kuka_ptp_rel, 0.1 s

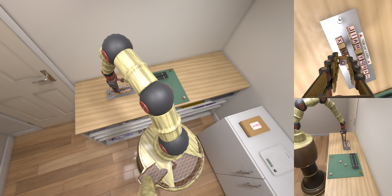R joints -1 35 32 82 -8 28 -42, 653 -8 99, 6 -7 -100, 77 -63 9, 21. Torso joints 402. Base. Camera 32 152 1015, 38 -30 -88, -62 -79 0

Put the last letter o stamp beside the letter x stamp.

PTP_REL {A1 -0.59, A2 1.12, A3 -0.33, A4 -1.00, A5 1.61, A6 -0.16, A7 -5.15}
GRIP(16.6)
